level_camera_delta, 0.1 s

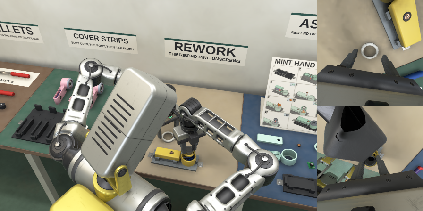R 77 919 732, 0 100 0, 93 0 37, 35. L 0 963 861, 0 100 0, -85 0 -52, 70. Base. Camera 1004, -3 69 73, 100 4 0

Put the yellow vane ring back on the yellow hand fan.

R501508499500500500494 L501507500 B500500500
